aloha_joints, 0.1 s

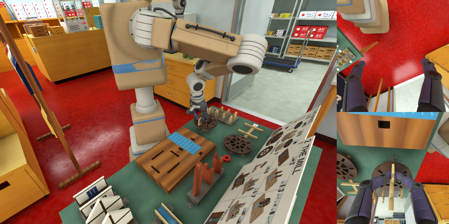R joints 78 35 -124 131 -53 -46 54, 252 -207 88, 22 13 -97, -51 86 0, 0, tips 0 -9 145, 0 8 146. L joints 142 45 -126 124 -73 30 73, 318 316 363, 0 0 -100, -1 100 0, 126, tips 0 75 146, 0 -74 147. Torso joints 618. Base. Camera -70 -834 597, 20 81 -55, 96 -27 -4
[2.478, 0.786, -2.207, 2.170, -1.277, 0.523, 1.267, 1.00, 0.000, 0.075, 0.146, 0.000, -0.074, 0.147, 1.368, 0.604, -2.165, 2.288, -0.921, -0.806, 0.947, 0.00, 0.000, -0.009, 0.145, 0.000, 0.008, 0.146, 0.618, 0.000, 0.000, 0.000]

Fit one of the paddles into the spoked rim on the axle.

[2.478, 0.786, -2.207, 2.170, -1.277, 0.524, 1.267, 1.00, 0.000, 0.075, 0.146, 0.000, -0.074, 0.147, 1.368, 0.605, -2.165, 2.289, -0.921, -0.806, 0.947, 0.00, 0.000, -0.006, 0.144, 0.000, 0.003, 0.144, 0.618, 0.000, 0.000, 0.000]
